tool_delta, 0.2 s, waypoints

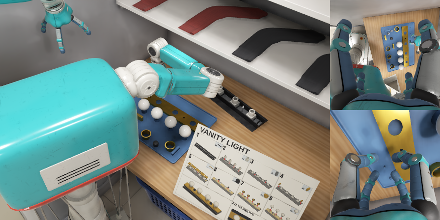R -15 1083 1159, -1 100 2, -96 -2 29, 36, tips 0 -24 123, 25 0 123, 0 25 123, -25 0 123. L -312 646 942, 0 93 37, 4 -37 93, 126, tips 0 73 123, 73 0 123, 0 -73 123, -73 0 123. Base. Camera 1157, 1 73 68, 100 -2 0

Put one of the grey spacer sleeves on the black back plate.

R517550502500500481499t500499499i500500500m500500500r500500500 L500500500500500500500 B500500500
